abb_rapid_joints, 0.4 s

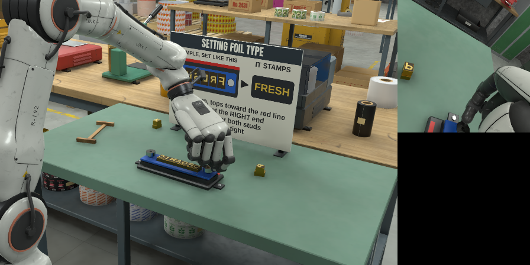R joints 8 15 102 -64 91 92, 536 -204 41, 1 0 -100, -41 -91 -1, 5, tips 25 48 154, 26 87 157, 9 62 91, -14 58 82, -31 59 74. Torso joints 413. Base. Camera -450 -521 553, 88 31 -37, 35 -94 4
MoveAbsJ [8.3,14.8,102.4,-63.6,91.3,91.9], vmax, fine, tool0;
g_MoveTo 5.5;
Set_thumb [25.2,47.8,154.5];
Set_index [25.8,87.0,156.6];
Set_middle [9.4,62.2,91.1];
Set_ring [-14.2,58.1,81.5];
Set_little [-30.7,58.5,74.0];
Set_torso [413.2];
Set_base [0.0,0.0,0.0];

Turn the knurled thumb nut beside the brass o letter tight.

MoveAbsJ [13.6,31.0,79.4,-62.9,128.0,106.0], vmax, fine, tool0;
g_MoveTo 0.0;
Set_thumb [25.1,55.7,150.8];
Set_index [26.5,78.0,152.5];
Set_middle [9.4,64.5,88.5];
Set_ring [-14.4,59.5,79.9];
Set_little [-30.7,59.7,72.6];
Set_base [-0.2,0.1,0.0];
